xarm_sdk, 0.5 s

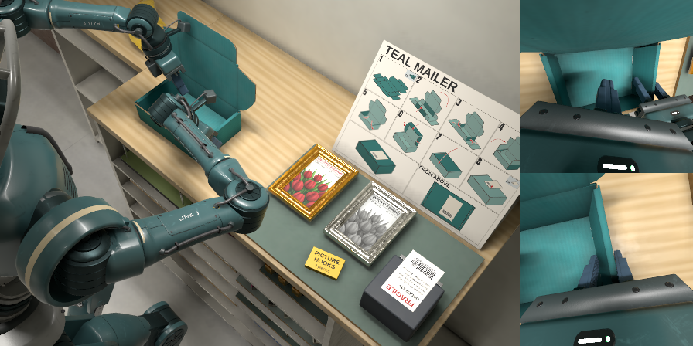R 503 -31 35, 48 -8 -88, 0 -100 9, 29. L 536 97 104, 14 -31 -94, -31 -92 25, 0. Base. Camera -59 -721 1124, 42 40 -81, 67 -74 -1
right.set_servo_cartesian([502.7, -30.8, 35.1, 174.2, -28.4, 3.0])
right.set_gripper_position(225)
left.set_servo_cartesian([536.1, 97.4, 103.6, 165.0, -12.8, -15.2])
left.set_gripper_position(0)
base.move(0.0, 0.0, 0.0)

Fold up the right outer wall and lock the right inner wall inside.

right.set_servo_cartesian([503.7, -39.0, 32.4, 178.0, -28.2, 3.5])
right.set_gripper_position(2)
left.set_servo_cartesian([551.4, -21.1, 91.6, 165.8, -12.2, -25.2])
left.set_gripper_position(1)
base.move(0.0, 0.1, 0.0)
